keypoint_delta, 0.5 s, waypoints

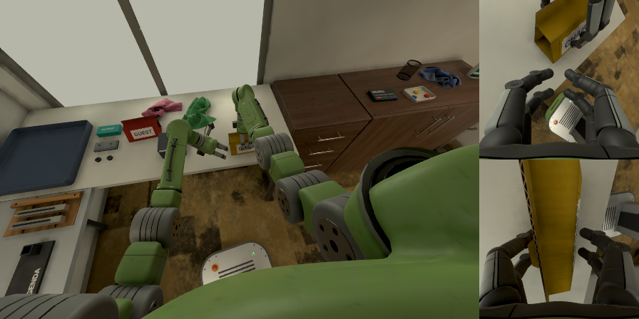R 24 718 543, 4 98 -17, 19 -18 -97, 65, tips 18 -41 146, 18 40 146, -18 41 146, -18 -40 146. L -82 668 449, 49 84 23, 78 -31 -53, 16, tips 18 16 147, 18 -17 147, -18 -16 146, -18 16 147. Base. Head -18 58. Camera 757, 0 85 52, 100 0 0

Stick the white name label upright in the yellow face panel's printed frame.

R480500496500501504501499495t500500500i500500500r500500500 L500500500t500500500i500500500m500501500r500500500
